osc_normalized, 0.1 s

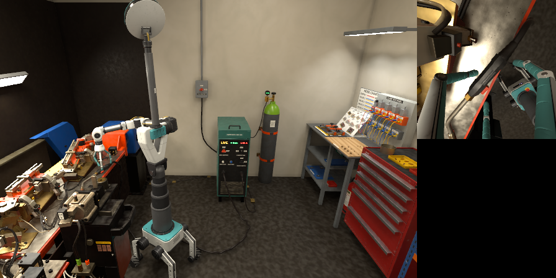R 587 89 854, 0 1 -100, -91 -42 -1, 111, tips 0 -29 199, 68 39 200, -68 39 199. Base. Camera -1190 1145 1830, 50 -78 -36, -84 -54 0

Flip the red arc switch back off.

[0.001, 0.000, 0.062, 0.000, 0.000, 0.000, -0.24, 0.000, 0.015, 0.001, -0.021, -0.003, -0.003, 0.019, -0.008, -0.001, 0.000, 0.000, 0.000]
